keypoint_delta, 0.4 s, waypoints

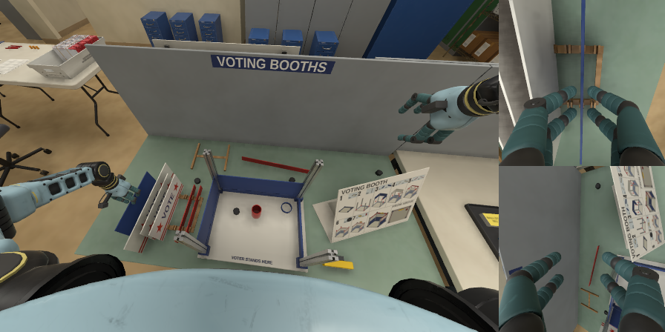R 425 301 335, 11 85 52, -6 52 -85, 56, tips 19 -37 131, 19 36 131, -19 36 131, -19 -36 131. L -528 699 296, 0 100 -1, -99 0 11, 14, tips 19 15 131, 19 -15 131, -19 -15 131, -19 16 131. Base. Camera 842, 0 83 56, 100 0 0

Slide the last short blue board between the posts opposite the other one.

R501500499499498505499503497t500499500i500500500m500500500r500499500 L500510500504499500495500501t500500500i500499499m500500500r500501500 B500500500
